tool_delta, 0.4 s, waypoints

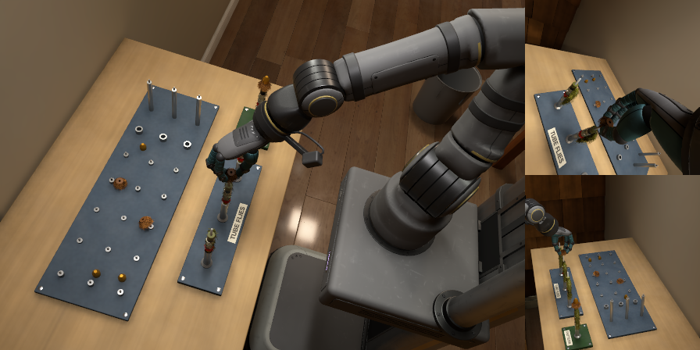R 49 627 397, 0 100 0, -98 0 -18, 12, tips 12 26 104, 20 51 106, 5 52 105. Base. Camera 802, 14 84 53, 99 -16 0

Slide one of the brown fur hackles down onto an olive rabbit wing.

R500500512499500500488t501508498i499495499m500497499 B500500500
